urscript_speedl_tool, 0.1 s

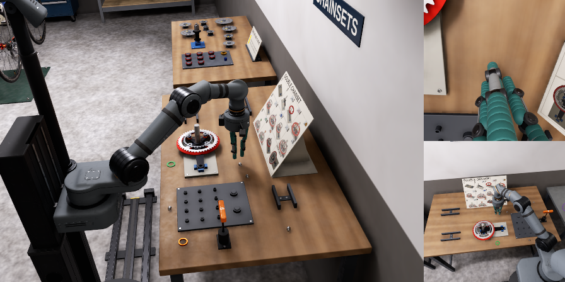R 54 1016 1376, -1 100 0, 59 0 81, 24. Base. Camera 1070, -3 57 82, 100 5 0

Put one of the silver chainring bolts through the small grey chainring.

speedl(in_tool([-0.026, 0.003, 0.021, -0.01, 0.03, 0.06]), a=5)
rq_move(207)
set_base([0.000, 0.000, 0.00])
